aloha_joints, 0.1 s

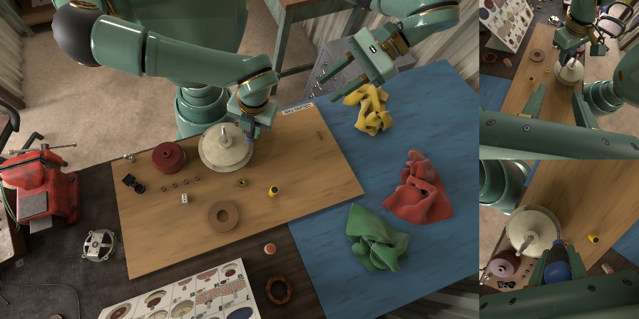R joints 122 -3 -114 79 142 -85 140, 483 57 233, 1 0 -100, 68 73 1, 29. L joints 85 57 -51 92 156 -109 -15, 501 237 359, -1 -71 -70, -100 1 0, 45. Torso joints 291. Base. Camera 770 -78 801, -36 13 -93, 34 94 0
[1.477, 0.997, -0.891, 1.607, 2.718, -1.910, -0.270, 0.41, 2.123, -0.048, -1.990, 1.373, 2.480, -1.482, 2.437, 0.26, 0.291, 0.000, 0.000, 0.000]

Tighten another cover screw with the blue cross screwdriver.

[1.476, 0.996, -0.892, 1.606, 2.717, -1.910, -0.271, 0.41, 2.122, -0.022, -1.925, 1.398, 2.478, -1.549, 2.274, 0.17, 0.291, 0.000, 0.000, 0.000]
